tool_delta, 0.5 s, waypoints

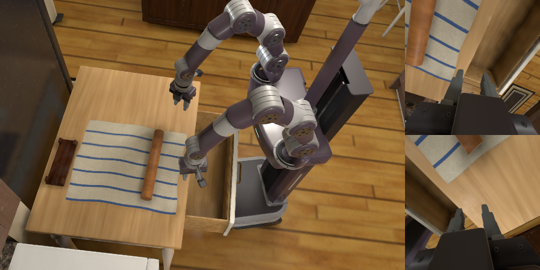R 37 1234 853, 0 100 0, -84 0 54, 36. L 81 1235 535, -1 100 0, 99 1 15, 36. Base. Camera 2235, 9 86 50, 99 -10 0

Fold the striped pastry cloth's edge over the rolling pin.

R500500500 L500500500500500500500 B530624408
